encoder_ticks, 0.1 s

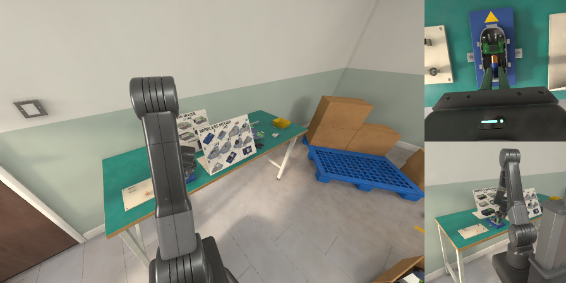R joints 6 38 103 19 21 -37, 525 -83 42, 34 8 -94, 24 -97 0, 13. Torso joints 408. Base. Head -20 34. Camera -85 -31 687, 77 -28 -57, -35 -94 0
2114,2482,3219,2267,2283,1631,13,408,0,0,2048,1818,2440

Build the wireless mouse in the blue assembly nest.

2113,2478,3220,2263,2286,1637,0,408,0,0,2048,1818,2440
